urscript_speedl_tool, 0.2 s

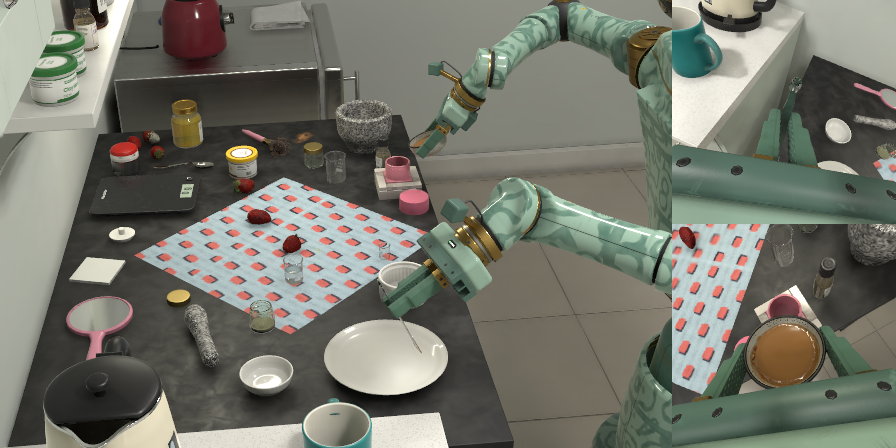R 157 897 1911, -58 80 15, 23 -1 97, 81. L 55 766 1127, -82 50 -29, -33 0 94, 11. Base. Camera 1016, -2 49 87, 100 3 0

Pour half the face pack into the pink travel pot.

speedl(in_tool([0.000, 0.000, 0.000, 0.00, 0.00, 0.00]), a=5) # right
rq_move(93) # right
speedl(in_tool([0.000, 0.000, 0.000, 0.00, 0.00, 0.00]), a=5) # left
rq_move(240) # left
set_base([0.000, 0.000, 0.00])
